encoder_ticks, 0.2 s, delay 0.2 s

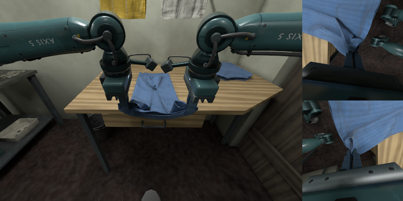R joints 126 37 -103 113 -68 87 163, 399 -123 914, 13 -1 -99, 99 0 13, 5. L joints 116 31 -90 108 -72 93 167, 406 81 917, 13 -1 -99, -99 1 -13, 4. Torso joints 194. Base. Head 0 35. Camera 117 0 1139, 82 0 -57, 0 -100 0
3484,2472,880,3331,1279,3035,3897,5,3362,2399,1019,3276,1223,3107,3948,4,194,0,0,2048,2048,2445

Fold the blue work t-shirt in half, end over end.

3532,2486,919,3363,1354,3078,3928,7,3441,2407,1022,3307,1319,3120,3974,0,192,0,0,2048,2047,2445
